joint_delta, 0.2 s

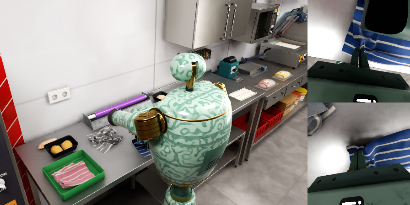R joints 60 9 -88 64 90 -89 -97, 455 -46 39, -2 0 -100, 1 -100 0, 1. L joints 72 -2 -117 82 87 -74 117, 351 -46 39, 10 0 -99, 1 -100 0, 5. Torso joints 569. Base. Camera -651 832 1105, 64 -59 -48, -67 -75 3

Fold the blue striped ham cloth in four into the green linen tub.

R513518504536517479526499 L519501508519520484511502 B500500500
